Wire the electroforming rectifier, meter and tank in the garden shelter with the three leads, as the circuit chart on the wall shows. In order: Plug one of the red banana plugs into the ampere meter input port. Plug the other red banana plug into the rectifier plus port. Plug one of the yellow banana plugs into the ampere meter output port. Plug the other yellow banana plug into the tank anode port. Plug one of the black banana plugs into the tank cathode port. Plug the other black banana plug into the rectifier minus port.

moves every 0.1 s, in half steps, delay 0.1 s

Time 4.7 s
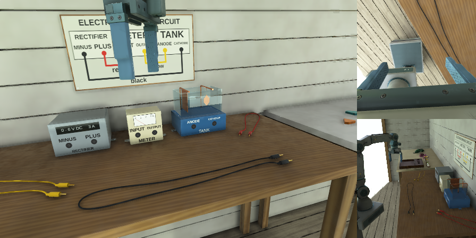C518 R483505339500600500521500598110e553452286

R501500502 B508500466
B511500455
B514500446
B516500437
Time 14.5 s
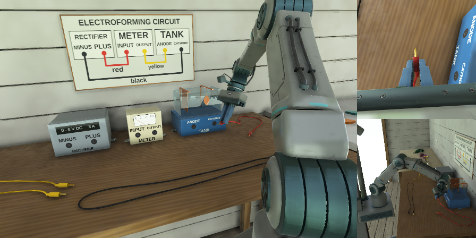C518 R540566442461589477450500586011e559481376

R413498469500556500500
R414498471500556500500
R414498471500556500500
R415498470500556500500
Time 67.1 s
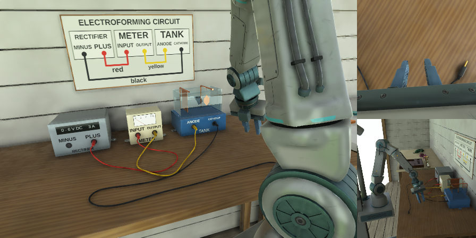C518 R563566413532589532570500428030e530455331

R538510425500552500500
R534510430499546498500
R530508438499540498500
R525506448499536498500
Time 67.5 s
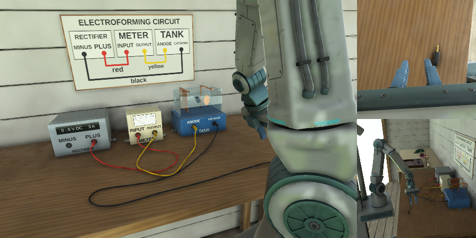C518 R570567400540589520544500410030e531454326

R521506456500526500500
R518506461
R513504472
R508502484
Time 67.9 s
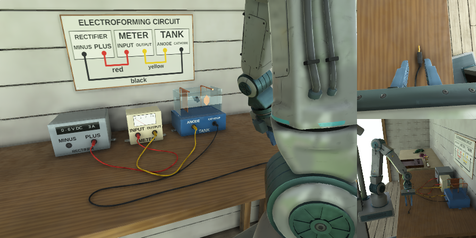C518 R575569390544589513527500404030e534453323

hold
R498500501
hold
hold
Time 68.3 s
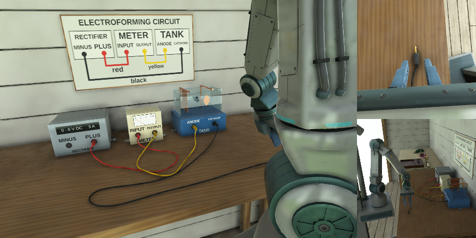C518 R575569388544589513527500404030e538453321

hold
hold
R504518502
R510536503
R511546504
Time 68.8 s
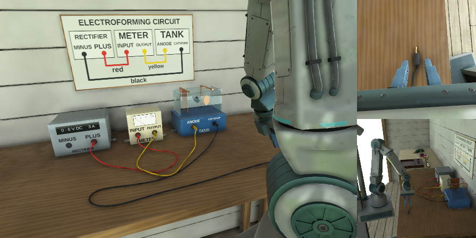C518 R576571389544589513527500404030e534453323

R511542504
R510534503
R507528502
R504520502
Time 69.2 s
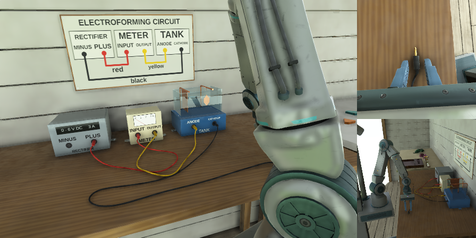C518 R578579390544589512527500404030e523457335

R504516499
R503510500
R503508500
R501506502
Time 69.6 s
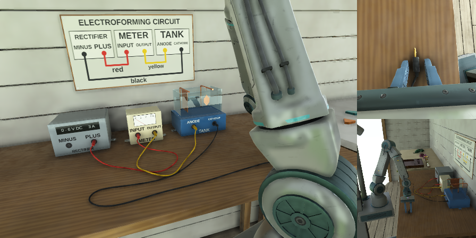C518 R578582390544589513527500404030e521459340

hold
R500502500
R500502500500500500470
hold
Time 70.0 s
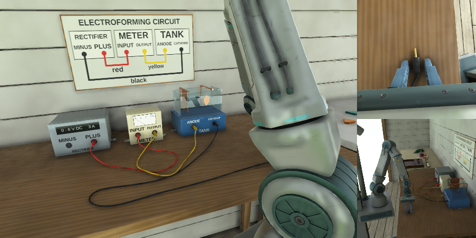C518 R578583390544589513527500404029e521460340

hold
hold
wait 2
R491474502500498500500
R477446503500494500500
